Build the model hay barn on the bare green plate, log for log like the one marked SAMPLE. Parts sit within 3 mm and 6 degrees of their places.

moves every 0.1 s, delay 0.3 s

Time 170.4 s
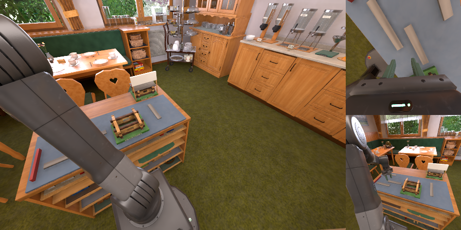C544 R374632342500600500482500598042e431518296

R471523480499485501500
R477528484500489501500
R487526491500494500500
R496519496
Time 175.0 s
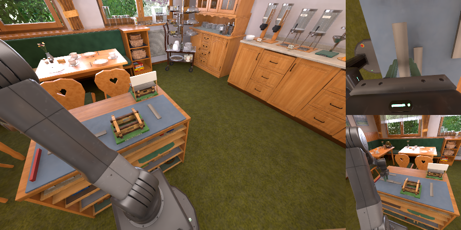C544 R368640343503600494448507585031e424523302

R533480536496500497500
R533479536496500497500
R532479536496500497500
R532479536496500497500
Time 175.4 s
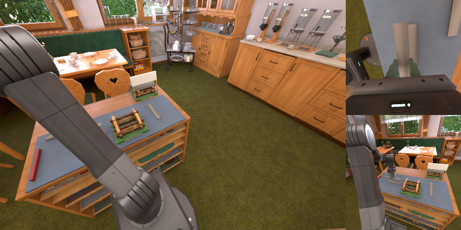C544 R382631358507599487449514585031e431522309

R533480536496500496500
R534481535496500496500
R536485535496500497500
R537491534496500497500
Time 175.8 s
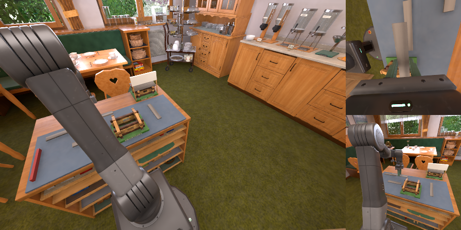C544 R396622374511598481449522583031e435523317

R538503530496500497500
R537516523496500497500
R530527511497500498500
R520532500
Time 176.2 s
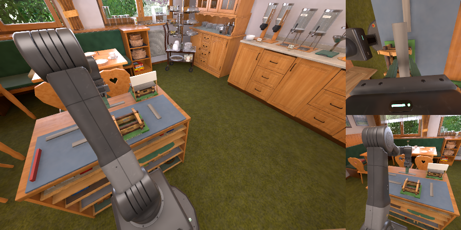C544 R411617389515596475451530582031e438527327

R511526494500500499500
R505517494
R502508497
R501502498
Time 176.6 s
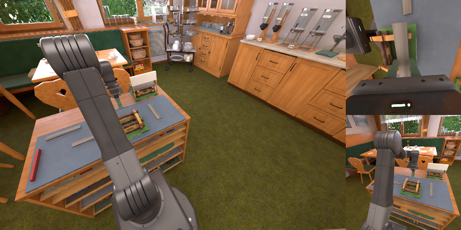C544 R422629393518594471451534580031e439530333

hold
R500499499
hold
hold
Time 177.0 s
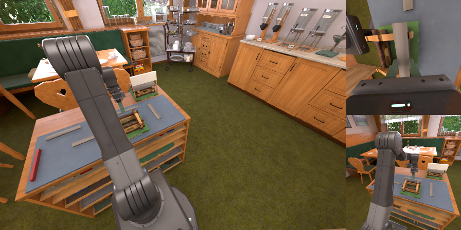C544 R423632392518594471452534581031e439530333

hold
R499500499
hold
R500499499
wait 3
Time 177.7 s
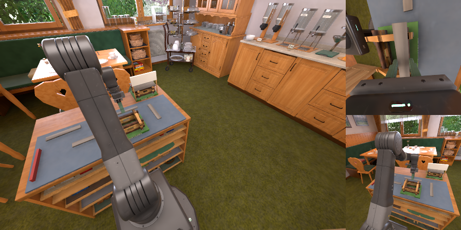C544 R423632392518594471452534581031e438530333

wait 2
R500501499
R499502498
R499504498500499500500
R500504499
R501504499
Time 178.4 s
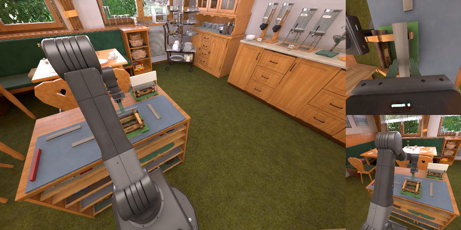C544 R423633392518594471452534581031e438530333

R501502499
hold
hold
R500500499500500500511
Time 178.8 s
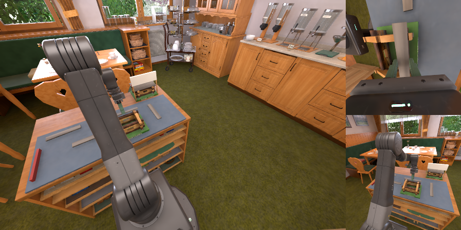C544 R423634391518594471451534580031e438531333

hold
hold
hold
hold
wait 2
